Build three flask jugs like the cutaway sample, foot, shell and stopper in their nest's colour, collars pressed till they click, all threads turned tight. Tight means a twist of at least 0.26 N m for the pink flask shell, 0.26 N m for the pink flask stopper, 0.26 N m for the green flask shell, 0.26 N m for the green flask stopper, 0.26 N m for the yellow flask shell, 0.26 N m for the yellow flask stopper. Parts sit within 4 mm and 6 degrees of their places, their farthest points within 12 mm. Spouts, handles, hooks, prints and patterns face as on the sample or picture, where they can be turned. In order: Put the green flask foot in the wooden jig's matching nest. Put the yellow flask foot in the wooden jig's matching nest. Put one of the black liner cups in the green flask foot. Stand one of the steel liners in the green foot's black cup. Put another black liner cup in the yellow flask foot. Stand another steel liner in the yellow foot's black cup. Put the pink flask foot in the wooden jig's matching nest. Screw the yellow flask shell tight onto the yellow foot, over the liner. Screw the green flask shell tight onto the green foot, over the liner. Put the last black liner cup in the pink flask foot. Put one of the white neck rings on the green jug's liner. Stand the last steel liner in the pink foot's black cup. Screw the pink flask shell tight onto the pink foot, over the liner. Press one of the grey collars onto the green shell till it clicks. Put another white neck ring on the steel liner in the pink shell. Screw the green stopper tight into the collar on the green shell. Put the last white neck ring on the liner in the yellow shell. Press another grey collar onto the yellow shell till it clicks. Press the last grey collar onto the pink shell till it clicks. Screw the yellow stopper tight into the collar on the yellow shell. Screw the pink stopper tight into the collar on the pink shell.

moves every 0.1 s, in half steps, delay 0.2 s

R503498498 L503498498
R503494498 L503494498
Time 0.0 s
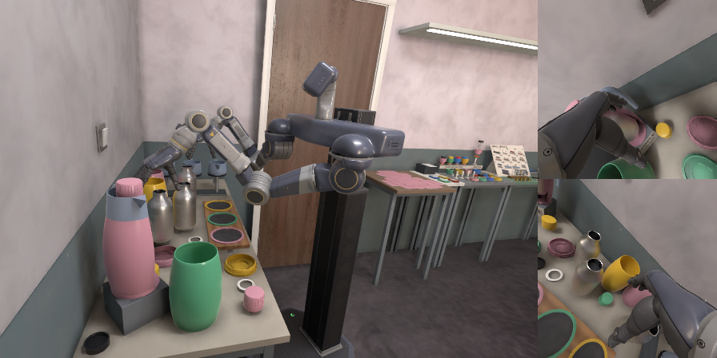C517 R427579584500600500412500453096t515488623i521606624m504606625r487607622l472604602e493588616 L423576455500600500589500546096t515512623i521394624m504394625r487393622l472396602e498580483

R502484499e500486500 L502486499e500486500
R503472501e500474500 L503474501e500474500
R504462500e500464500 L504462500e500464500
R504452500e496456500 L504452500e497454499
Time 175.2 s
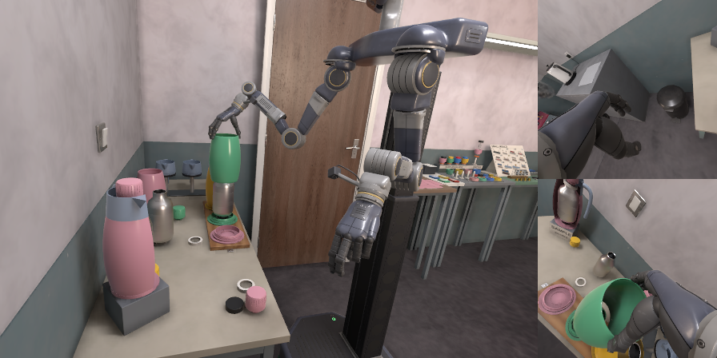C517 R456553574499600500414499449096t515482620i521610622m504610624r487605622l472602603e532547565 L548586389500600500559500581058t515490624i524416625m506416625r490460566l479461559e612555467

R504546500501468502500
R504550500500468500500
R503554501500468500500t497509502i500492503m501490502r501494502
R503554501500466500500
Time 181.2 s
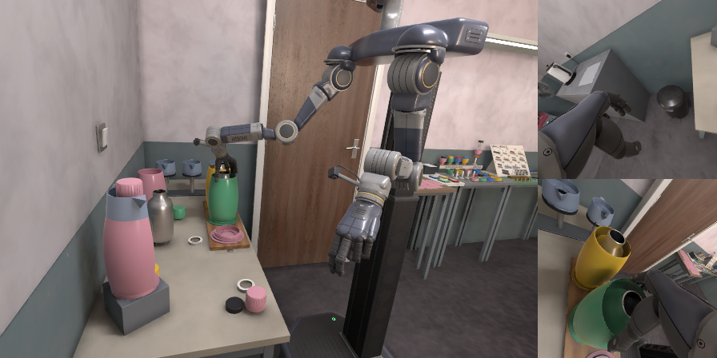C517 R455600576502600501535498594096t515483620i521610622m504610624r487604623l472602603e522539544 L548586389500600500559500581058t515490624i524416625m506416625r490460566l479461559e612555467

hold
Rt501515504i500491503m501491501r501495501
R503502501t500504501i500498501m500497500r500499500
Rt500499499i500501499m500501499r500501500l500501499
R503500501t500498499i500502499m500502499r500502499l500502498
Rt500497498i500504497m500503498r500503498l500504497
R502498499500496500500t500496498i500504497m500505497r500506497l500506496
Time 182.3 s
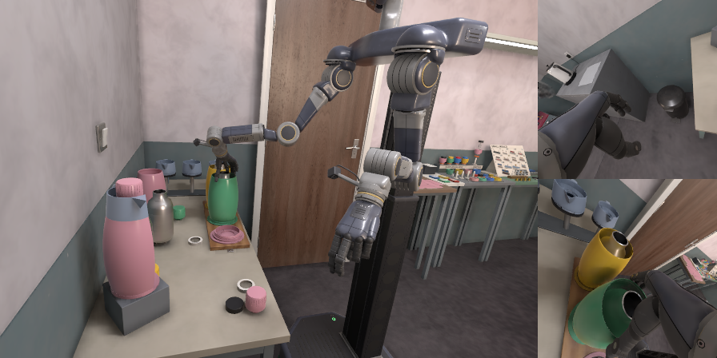C517 R454600576502600502525498597096t516475616i521617618m503617619r487614617l472611597e524540543 L548586389500600500559500581058t515490624i524416625m506416625r490460566l479461559e612555467

R503498498500404500500t501501500i500499501
R503498498500402500500
R501500497500402500500l500501499
R501500497500404500500
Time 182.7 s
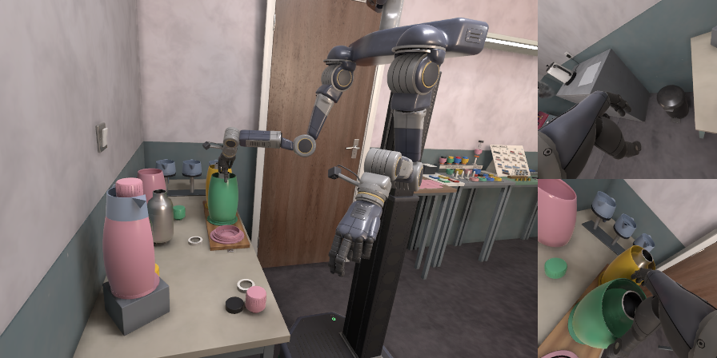C517 R454600575501600503460498592096t515476616i521618616m503619618r487619615l472614595e542551547 L548586389500600500559500581058t515490624i524416625m506416625r490460566l479461559e612555467

R502498499500406500500
R504498500498410501500e531508531
R504500500498412501500e516504537
R504500500500412500500e497500540
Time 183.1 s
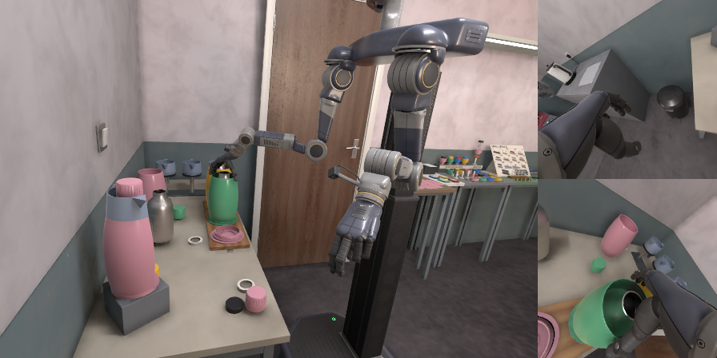C517 R454599574500600503409498542096t515476616i521618616m504619618r487619615l472614595e556556553 L548586389500600500559500581058t515490624i524416625m506416625r490460566l479461559e612555467

R505500502500410500500e481496543
R504500503497408499500
R504500503497406499500
R504500503500404500500
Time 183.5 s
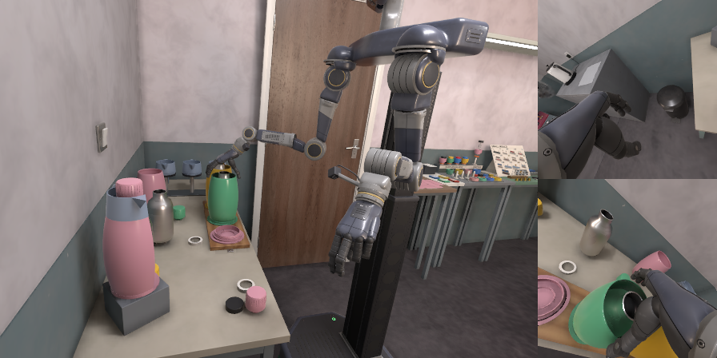C517 R455600574498600503403499476096t515476616i521618616m504619618r487619615l472614595e556556562 L548586389500600500559500581058t515490624i524416625m506416625r490460566l479461559e612555467

R505498504500402500500
R506498503499402498500
R506498506499414498500t500507505i500493505m500491506r501490506l500492506
R505496504500434500500t500511507i500489507m500487507r501487507l500490508
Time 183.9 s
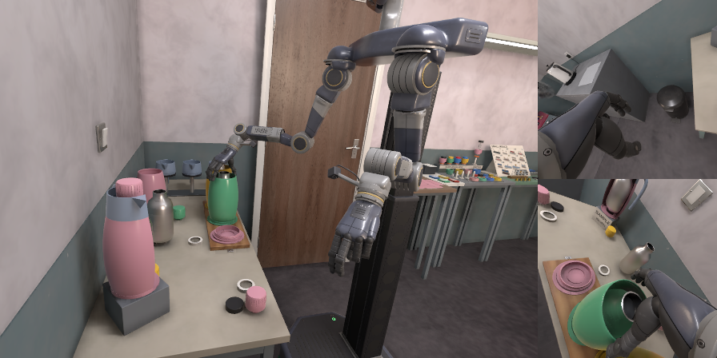C517 R456600574497600501445499417096t515476616i521618616m504619618r487619615l472614595e543551571 L548586389500600500559500581058t515490624i524416625m506416625r490460566l479461559e612555467

R504496503498460501500t500510506i500488507m500488506r500493504
R504498500498484501500t499497497i500494503m500494502r500495502
R503502498500508500500t499509503i500497501m501499500r500496501l500498501
R503502496502530499500t499525507i500492502m501497500
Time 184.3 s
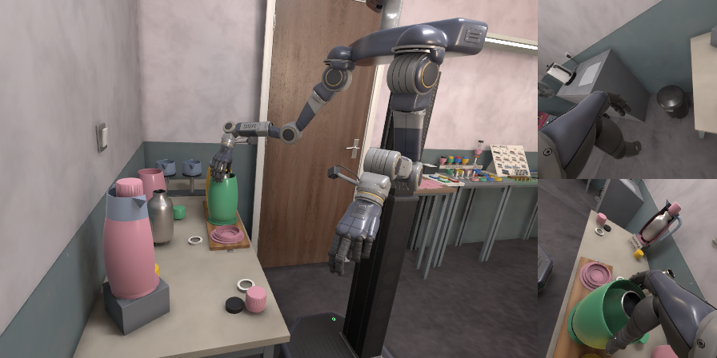C517 R456599575497600499484498401096t516480620i521610622m503609624r488608621l472604602e530543578 L548586389500600500559500581058t515490624i524416625m506416625r490460566l479461559e612555467

R502502499500542500500t501536508i500488503m501494501
R502502499500546500500t502539507i499484504m500490501r500496501
R499504498500560500500r500495501
R497506495498584501500i498482504m500488501r500494502
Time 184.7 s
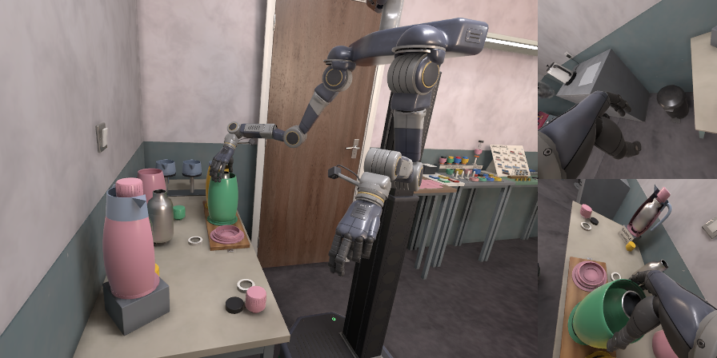C517 R456599575497600500463499407096t516484621i522610622m504610624r488606621l472602603e535546576 L548586389500600500559500581058t515490624i524416625m506416625r490460566l479461559e612555467

R498506497498602501500t499536505
R497506499498608501500
R496506500498604501500
R497506502499596503500e543512453
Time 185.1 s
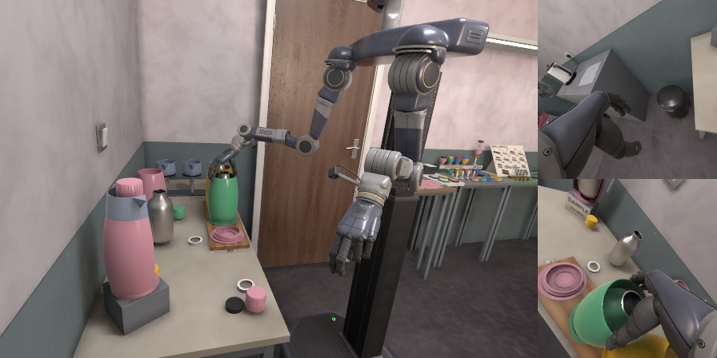C517 R456599574498600502414499449096t517484622i521610622m503610623r487606622l472602603e548553567 L548586389500600500559500581058t515490624i524416625m506416625r490460566l479461559e612555467

R497506504499592503500e525506451
R498506505499590503500t497536505m501488502r502495501e509500458
R498506505501590502500
R499506507501592502500
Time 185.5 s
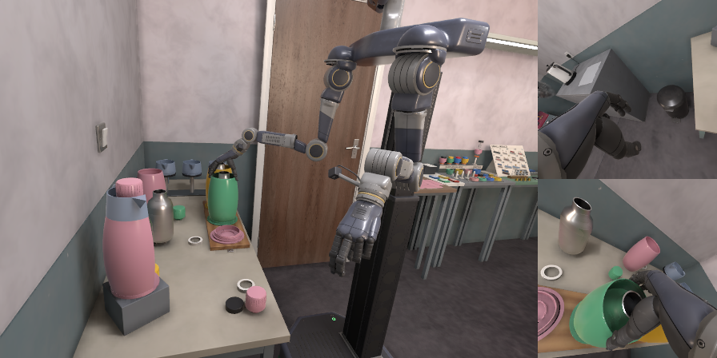C517 R455600574499600503402499518096t517484622i521610622m503610623r487606622l472602603e557556557 L548586388500600500559500581058t515490624i524416625m506416625r490460566l479461559e612555467

R500506509501596502500t498529505i499485504m501491501r501496501e459490468
R502506508501600502500t498519504i498490503m500493501r501497501
R504506507501604502500t499513503i498493502m500495501r501498501
R505506509501606502500t500510503i498494502m500495501
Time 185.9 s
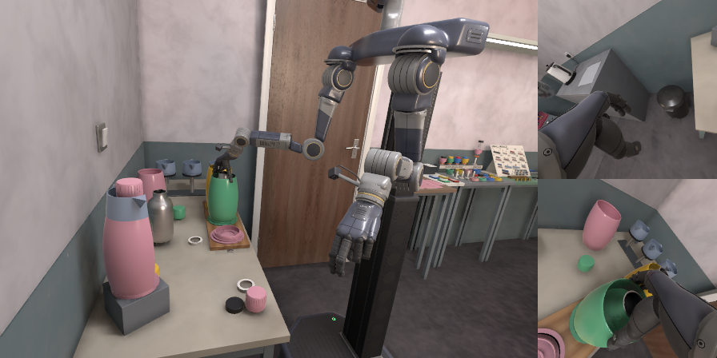C517 R454600575501600502437499577096t515484622i522610622m504611623r488607622l472602603e551555551 L548587388500600500559500581058t515490624i524416625m506416625r490460566l479461559e612555467

R506506506502608499500t499507502i498494502m500495501
R507504505502594499500t499509503i498493503m500493502r501496501
R506504503502568499500t499520505i498487504m500490502r501494501
R505504502500542500500t500532506i498481505m500487502r501493501
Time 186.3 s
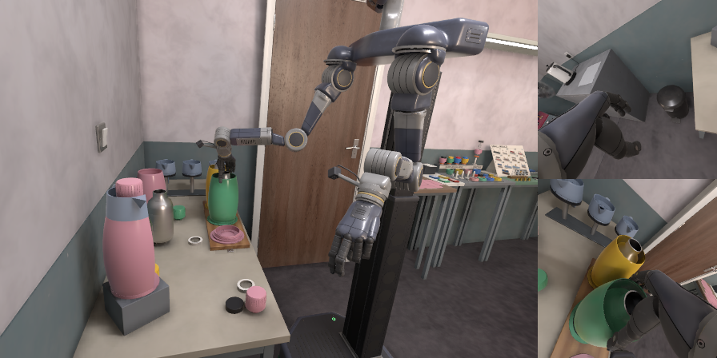C517 R454600576502600501510499600096t516483621i521611621m504611623r488607622l472602603e532546543 L548586388500600500559500581058t515490624i524416625m506416625r490460566l479461559e612555467

R507504501500520500500t500535506i498481505
hold
hold
Rm501487502r501494502
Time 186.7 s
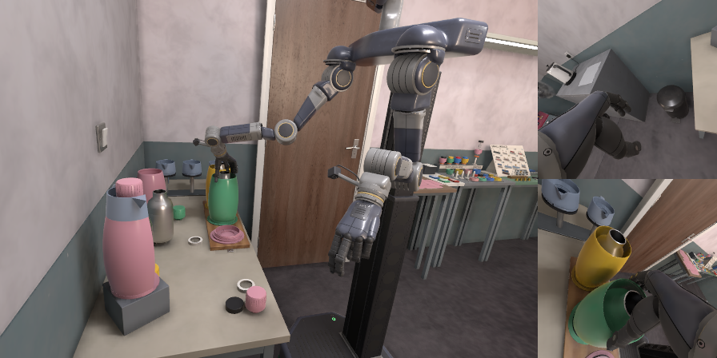C517 R454600576502600501535498594096t516484622i521610622m504610624r488606622l472602603e522538543 L548586389500600500559500581058t515490624i524416625m506416625r490460566l479461559e612555467

Rt499517504i499491503m500494501r500497501
R504504500t499500500i500499500m500499500r500499500
R504502500t500498499i500501499m500501499r500501499l500502499
Rt500498498i500502498m500503498r500503499l500503498
R504500500t500497498i500504498m500504498r500504498l500504497
R503496501t499494496i499508495m500507495r500509495l500508494
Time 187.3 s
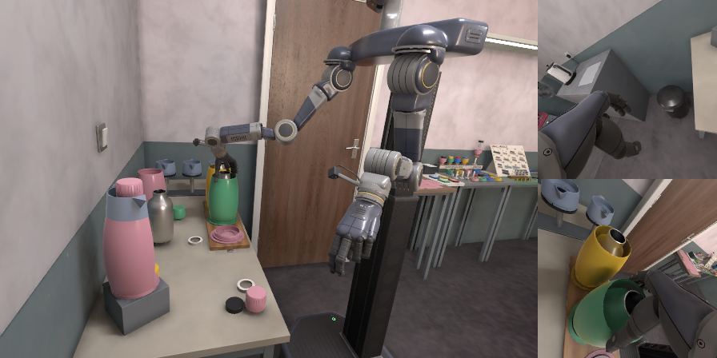C517 R455600576503600501535499594096t517481621i522612621m504612623r487607621l472604603e522538543 L548586389500600500559500581058t515490624i524416625m506416625r490460566l479461559e612555467

R503494501501490502500t496494496i499507495m500505496r500508495l500509494
R503496501501472502500i499503498r500507495
R502500499500446500500t500499499l500503497
R500500500500422500500i500498501r500502499
